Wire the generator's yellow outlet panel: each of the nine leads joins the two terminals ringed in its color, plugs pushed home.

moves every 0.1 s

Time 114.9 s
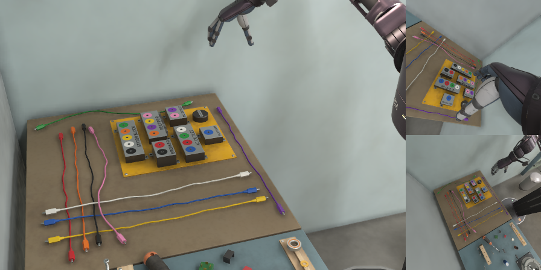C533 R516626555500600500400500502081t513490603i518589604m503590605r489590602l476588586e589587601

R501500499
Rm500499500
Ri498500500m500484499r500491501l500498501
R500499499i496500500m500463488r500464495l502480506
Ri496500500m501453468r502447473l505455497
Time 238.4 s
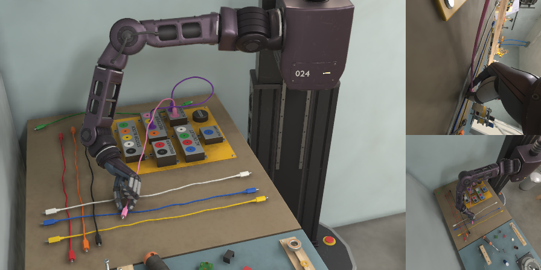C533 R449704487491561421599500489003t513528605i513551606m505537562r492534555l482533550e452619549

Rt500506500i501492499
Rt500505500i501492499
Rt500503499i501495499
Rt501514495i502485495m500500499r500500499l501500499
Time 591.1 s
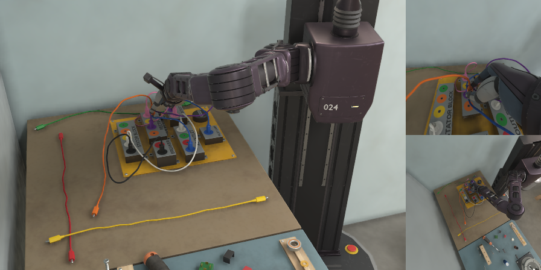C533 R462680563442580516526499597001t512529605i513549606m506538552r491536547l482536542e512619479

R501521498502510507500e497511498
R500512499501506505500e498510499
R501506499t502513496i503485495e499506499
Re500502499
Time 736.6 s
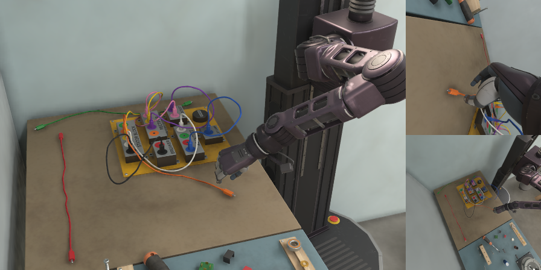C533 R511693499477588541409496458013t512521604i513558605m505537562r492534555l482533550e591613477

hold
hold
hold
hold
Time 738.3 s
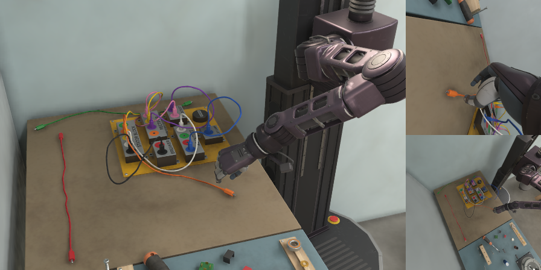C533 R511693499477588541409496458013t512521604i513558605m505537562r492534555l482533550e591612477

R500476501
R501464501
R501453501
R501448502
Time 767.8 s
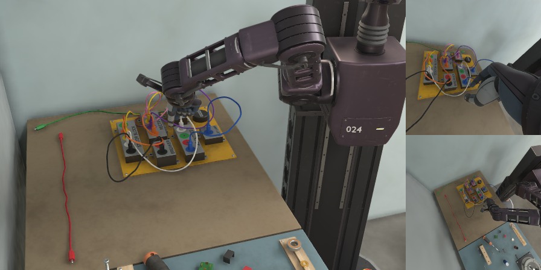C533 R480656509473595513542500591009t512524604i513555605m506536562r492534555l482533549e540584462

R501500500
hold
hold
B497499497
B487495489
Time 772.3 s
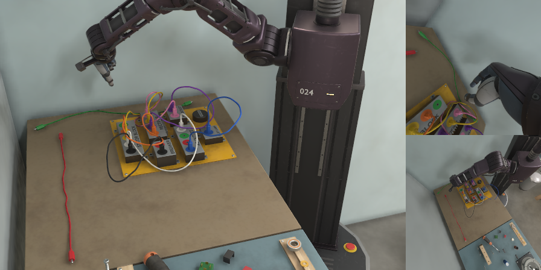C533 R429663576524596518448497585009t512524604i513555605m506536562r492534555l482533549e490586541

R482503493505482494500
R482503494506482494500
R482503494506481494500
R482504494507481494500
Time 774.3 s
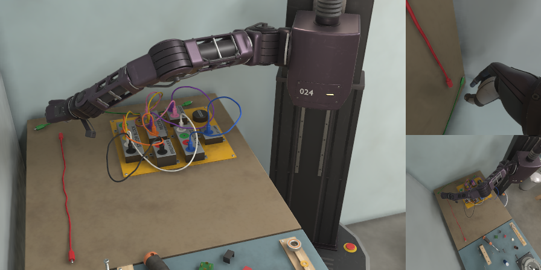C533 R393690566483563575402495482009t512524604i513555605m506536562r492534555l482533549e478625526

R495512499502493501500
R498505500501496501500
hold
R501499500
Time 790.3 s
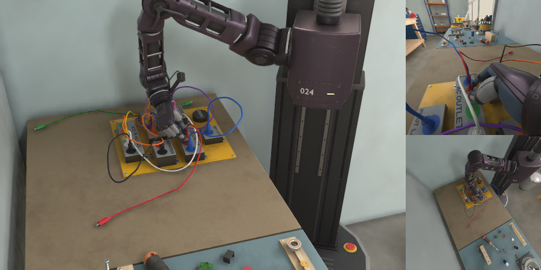C533 R485694549562577486478500402000t512530604i514548605m506538553r491536547l482535543e472599564

R500505498501481500500
R500506498500478500500
hold
R501505502501502501500
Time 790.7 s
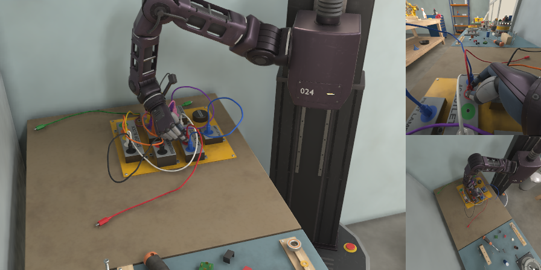C533 R485695548564576499500499400000t514530604i514547605m506538553r491536547l482535543e471601560

R502505503501515501500t503532482i507467479
R502505504501521500500
R502506504501522500500
R502506503501522500500
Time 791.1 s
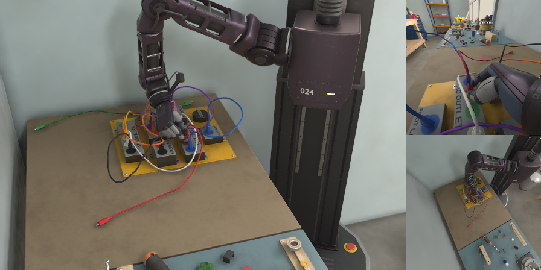C533 R485695548563576485477500403000t513531604i514548606m506538553r491536547l482535543e471600564

R502506503501523501500
R502506503501523500500
R502506502501514500500
R500507500501498500500
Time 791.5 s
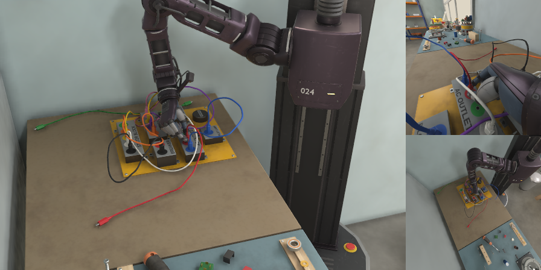C533 R485695549557576469453499412000t510532603i515549606m506538553r491536547l482535543e471600568

R499507498501485501500
R499507498501480501500
R500507498501482500500
hold
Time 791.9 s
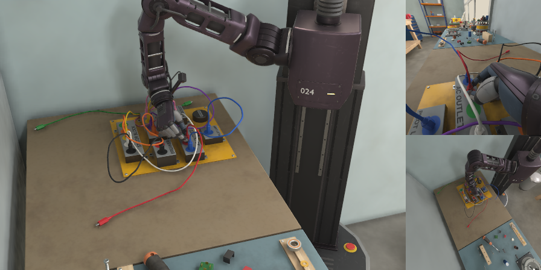C533 R485695549562576483474499403000t513532603i514549606m506538553r491536547l482535543e471600565

hold
hold
R501505499501492501500
R501505498501483501500
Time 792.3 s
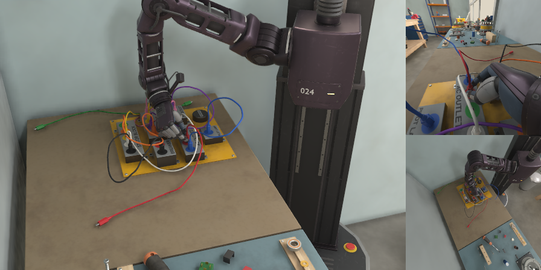C533 R485695549563576485478499402000t513531603i514549606m506538553r491536547l482535543e471600565

R501504498501478501500
R501503498501480500500
R502503500501494500500
R502503502501509500500
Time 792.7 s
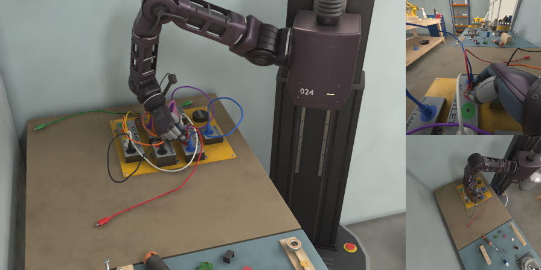C533 R485695548564577498498499400000t515530604i514548605m506538553r491536547l482535543e471601560

R502503503501519501500
R502504503501522501500
R502504503501523500500
R502504503501523500500
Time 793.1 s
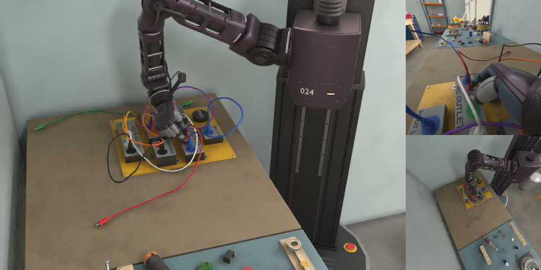C533 R485695549562577482473499404000t512531603i514548606m506538553r491536547l482535543e471600565

R502504503501523500500
R502504502501520500500
R501504501501506500500
R500505499501491500500t508530484
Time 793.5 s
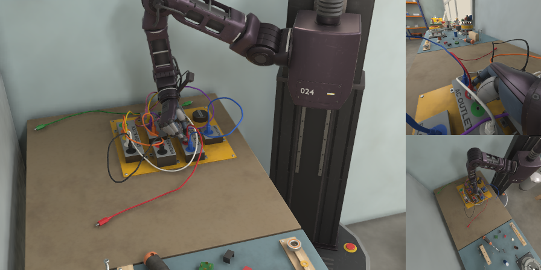C533 R485694549557577470455500411000t510532603i514549606m506538553r491536547l482535543e471599569

R499505498501481501500
R499504498501480500500
R500504499501486500500
hold
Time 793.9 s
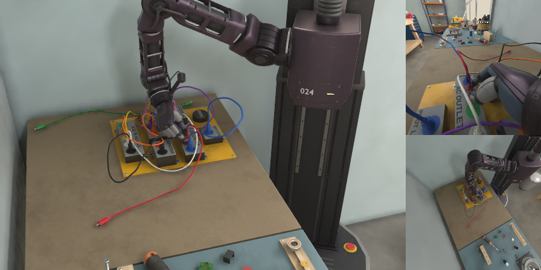C533 R485695549562576484475500403000t513531603i514548606m506538553r491536547l482535543e471600565

hold
hold
R501503500t503517494i503481492
R501501500t500499500i500499500
R501500500t500498500i501502500
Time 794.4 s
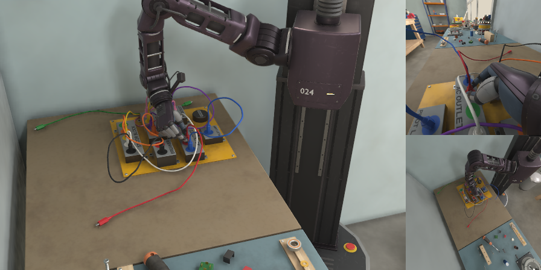C533 R485694548562577484475500403002t512529604i513550606m506538553r491536547l482535543e471600565

R501500501t501497500i501504500
Rt500492500i500509499m500500502r500500501l500500501
R501498500t500491500i499509499m500499506r500498503l501497503
R499495500t500495500i499505499m500498506r500498505l500499503
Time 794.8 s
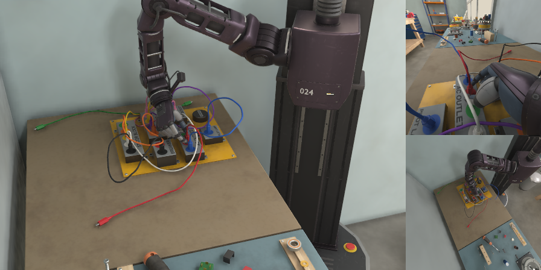C533 R485694549562577484475500403014t512521604i513558605m506537556r492535549l482533545e472599565

R497490500t500499501i499501500m499499506r500499503l501498503
R495484501i499499500m499500504r500500502l500500504
R493478501500500501500r500500502
R491470500500501502500i500499500
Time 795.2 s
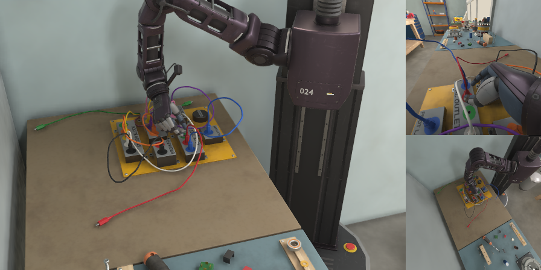C533 R483689549562577484475500403013t512521605i513559605m505536561r492534552l482533548e474595563

R490462498501503504500m500501501r500500502l500500501
R489455495502504506500r500500502e531465490
R488453493502506508500m500500501l501500501
R484461491503507511500
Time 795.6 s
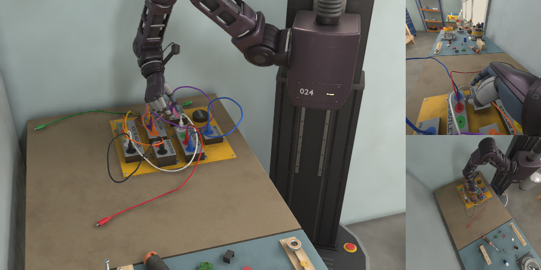C533 R478673548555582483470500405013t513521605i513558605m505537562r492534555l482533549e486582559

R481471489504509513500r500500501
R477482487506510514500
R476487486506511515500
R475490486507512516500
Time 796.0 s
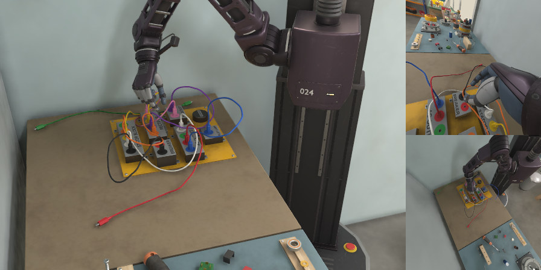C533 R469665543537591483458500409013t513521605i513558605m505536562r492534555l482533550e496575553

R476491485507512516500
R476491485508512515500
R476491485509512515500
R475491485509511515500
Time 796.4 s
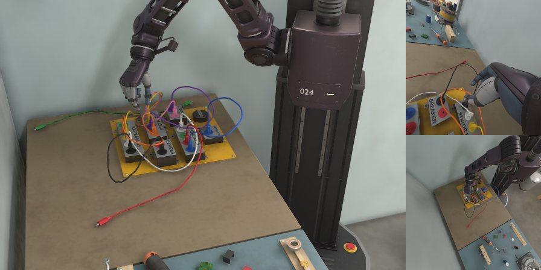C533 R457661537513599491443500418013t513521605i513558605m505536562r492534555l482533550e505573543

R475491485510512515500
R474492485510512515500
R475492485510512514500
R477492486510510512500e516512474
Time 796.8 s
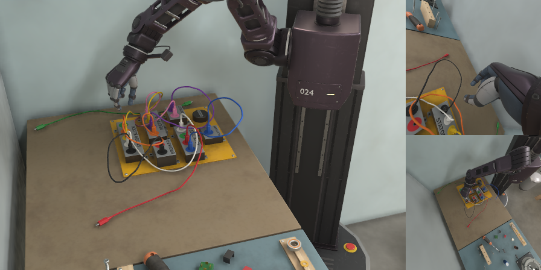C533 R447658533496600502432499427013t513521605i513558605m505536562r492534555l482533550e513576531

R480493488509509511500e513512477
R486495491507507508500
R492497495504505505500
R497498497
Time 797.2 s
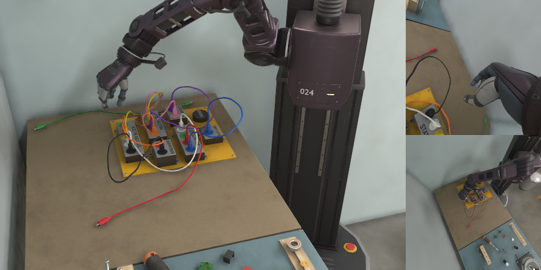C533 R440656529486598513425498434013t513521605i513558605m505536562r492534555l482533550e517580524

hold
hold
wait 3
R502499501
hold
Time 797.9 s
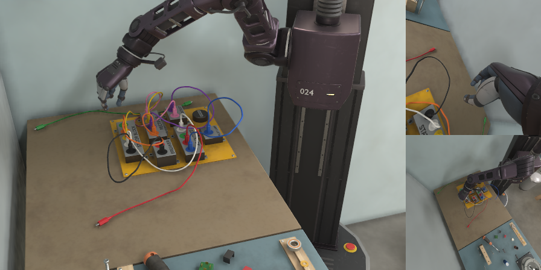C533 R440656529485598513425497434013t513521605i513558605m505536562r492534555l482533550e517580524

hold
hold
B500501500
B495508500
B488521501
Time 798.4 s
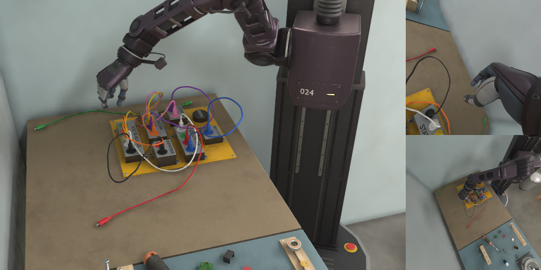C533 R440656529486598513425498434013t513521605i513558605m505536562r492534555l482533550e519580524

R504498502 B480535502
R506496503500500501500 B475543502
B474544501
B477537501
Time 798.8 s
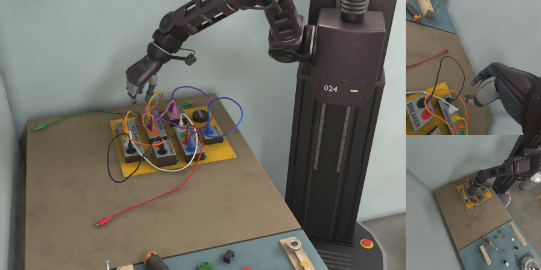C533 R458655533485598513425497434013t513521605i513558605m505536562r492534555l482533550e538580529

B485525501
hold
hold
hold
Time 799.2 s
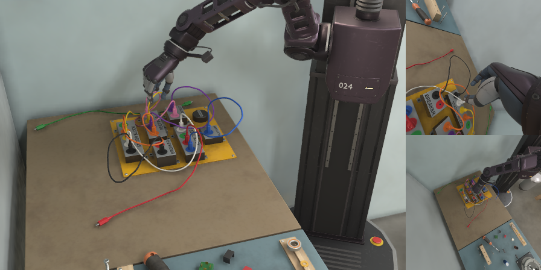C533 R468656536485598513425497434013t513521605i513558605m505536562r492534555l482533550e544580531

hold
hold
hold
hold
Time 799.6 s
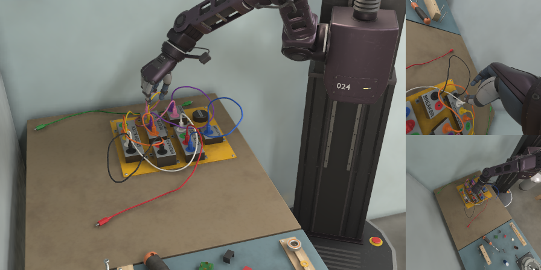C533 R467656536485598513425497434013t513521605i513558605m505536562r492534555l482533550e544580531

hold
R500500498501498501500
R499500495501496501500
R497502489502492503500
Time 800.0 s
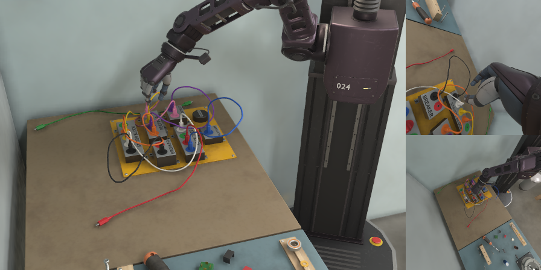C533 R467656535484598513427498432013t513521605i513558605m505536562r492534555l482533550e544581530

R494504483503488504500
R492505478505484506500
R491506476505482507500
R491506475504481508500
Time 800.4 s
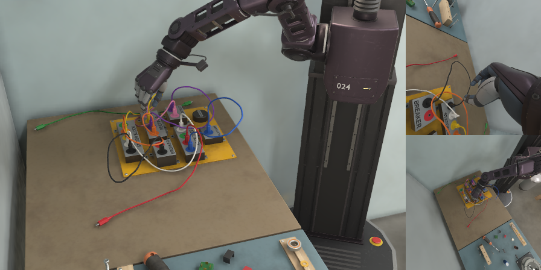C533 R464658529477596515439497421013t513521605i513558605m505536562r492534555l482533550e542584527

R490506475504481508500e490510495
R490506475504480508500
R490506475503481509500
R490506476502481509500
